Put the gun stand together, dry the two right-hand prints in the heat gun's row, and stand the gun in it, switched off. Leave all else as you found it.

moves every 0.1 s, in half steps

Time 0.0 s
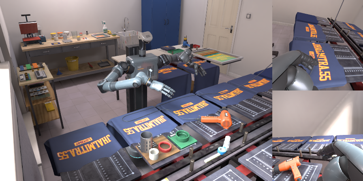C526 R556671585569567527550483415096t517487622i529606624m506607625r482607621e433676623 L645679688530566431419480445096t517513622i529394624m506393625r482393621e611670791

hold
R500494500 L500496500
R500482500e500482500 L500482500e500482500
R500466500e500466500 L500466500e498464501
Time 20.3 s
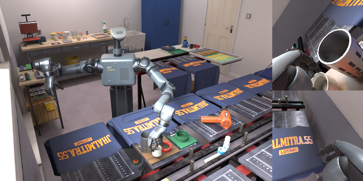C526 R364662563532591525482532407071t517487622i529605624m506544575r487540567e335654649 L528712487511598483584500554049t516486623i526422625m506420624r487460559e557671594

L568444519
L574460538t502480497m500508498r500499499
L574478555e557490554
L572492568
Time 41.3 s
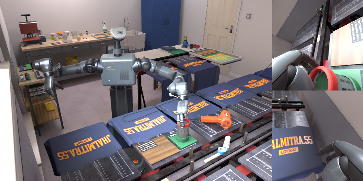C526 R364662563532591525482532407071t517487622i529605624m506544575r487540567e335654649 L573698528524597492534500594076t518500624i528408625m506407624r486457556e585666641

L500532500
L498530501
L498534501502500499500
L501540502
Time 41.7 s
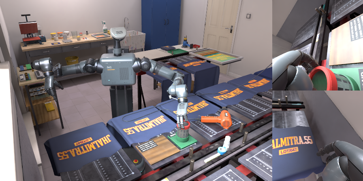C526 R363662563532591525482531407071t517487622i529605624m506544575r487540567e335654649 L573701528524597491534501594076t516501624i528409625m506407624r486457556e584668641

R504500494 L503546501t504451493m500523497
hold
hold
L503532501e501498504
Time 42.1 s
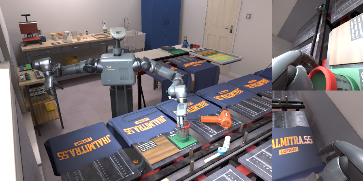C526 R363662564532591524482531407071t517487622i529605624m506544575r487540567e335654649 L573702528525596490533501594076t514501623i528410624m506407624r486457556e584669641

L503516501
L503504501
L503492501
L501488502
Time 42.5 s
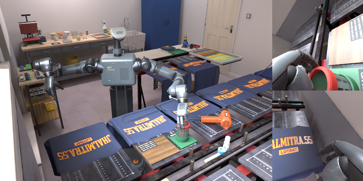C526 R364662563532591525482532407071t517487622i529605624m506544575r487540567e335654649 L573702528524597492534500594076t515501624i528409624m506407624r486457556e585667641

L501488502
hold
Lt502451493
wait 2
Lt500475500i499512500m500512499
L501492502500500500500t501500500i500501500m500501500
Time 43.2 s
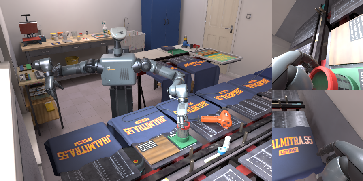C526 R364662563532591525482532407071t517487622i529605624m506544575r487540567e335653649 L573701528523597492534499594077t516501624i528409624m506407624r486457556e585666642

L501496504t500501500i500499500m500499500
L502498506t500501500i500499500m500499500
L500500506t499501500i500499500m500499500
Lt499502500i500499500m500498500
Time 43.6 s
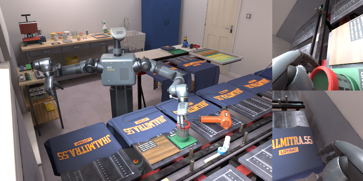C526 R364662563532591525482532407071t517487622i529605624m506544575r487540567e335653649 L574701528523597492534500594082t517503623i528406624m506404624r486457556e585666642

L501498502t500508499i501490500m500492500r500502504
L501488502t500502500i500495500m500496500r500501505
L501470502t501505499i501494499m500494500r500502506
L505456502500496500500t501504499i500495499m500494500r500501505
